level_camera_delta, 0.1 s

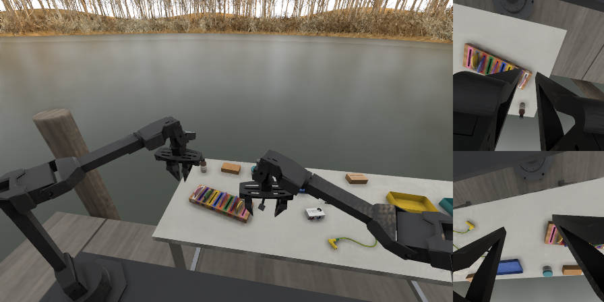R 118 489 396, 6 100 2, -99 6 10, 66. L -154 444 505, 1 100 2, -98 0 22, 20. Camera 1526, 0 55 84, 100 0 0

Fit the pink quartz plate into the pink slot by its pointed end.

R537498497500500500500 L504525531505505498501
